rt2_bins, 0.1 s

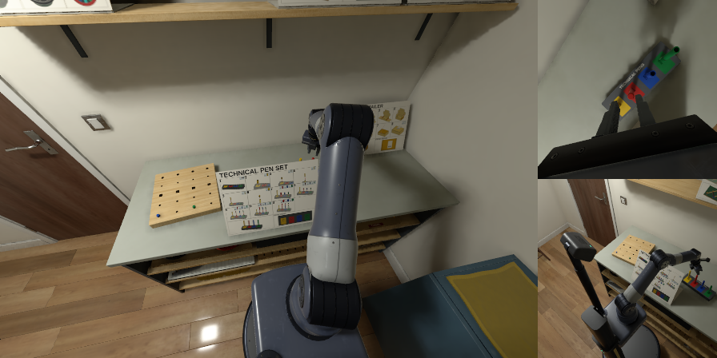R 657 -191 1007, 21 -16 -97, -58 -81 0, 30. Base. Head -9 49. Camera 18 140 1598, 64 -11 -76, -16 -99 0

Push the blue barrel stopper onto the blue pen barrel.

0 126 141 135 128 128 132 184 128 128 128 128 128
